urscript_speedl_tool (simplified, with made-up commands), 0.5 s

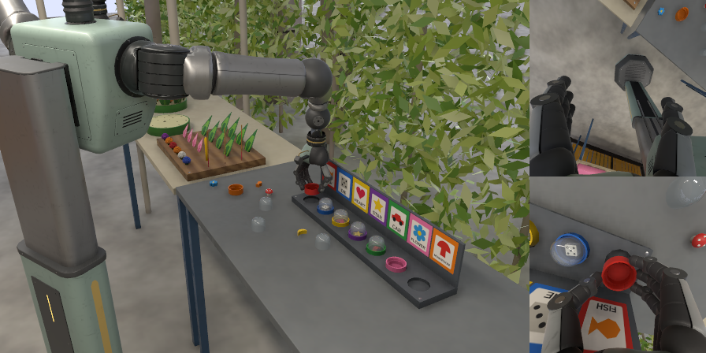R 143 707 1423, -4 100 2, -78 -4 62, 46, tips 0 -31 145, 23 25 146, 0 33 147, -23 25 146. L -496 320 1504, 0 100 -1, 83 -1 -56, 126, tips 0 76 145, 23 -74 147, 0 -74 147, -23 -74 147. Base. Camera 780, -1 43 90, 100 2 0

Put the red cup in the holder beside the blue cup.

right: speedl(in_tool([0.003, 0.000, 0.063, 0.00, 0.00, 0.00]), a=5)
right: rq_move(190)
right: set_thumb([0.000, -0.015, 0.004])
right: set_index([0.000, 0.000, 0.000])
right: set_middle([0.000, 0.019, 0.003])
right: set_ring([0.000, 0.000, 0.000])
left: speedl(in_tool([0.000, 0.000, 0.000, 0.00, 0.00, 0.00]), a=5)
left: rq_move(0)
left: set_thumb([0.000, 0.000, 0.000])
left: set_index([0.000, 0.000, 0.000])
left: set_middle([0.000, 0.000, 0.000])
left: set_ring([0.000, 0.000, 0.000])
set_base([0.000, 0.000, 0.000])
